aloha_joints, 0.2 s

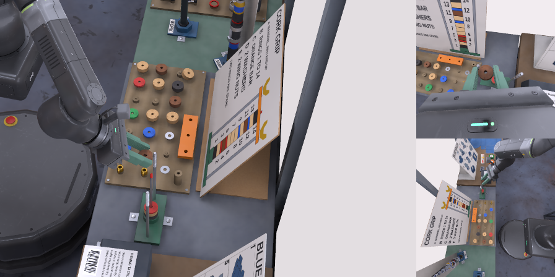R joints 46 44 76 54 54 82, 541 -349 215, 66 25 -71, 35 -94 0, 31. Torso joints 485. Base. Camera 753 -1185 1402, -6 61 -79, 98 18 7
[0.807, 0.762, 1.329, 0.938, 0.938, 1.432, 0.28, 0.485, 0.000, 0.000, 0.000]

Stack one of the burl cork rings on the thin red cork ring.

[0.813, 0.811, 1.244, 0.930, 0.952, 1.463, 0.24, 0.486, 0.000, 0.000, 0.000]
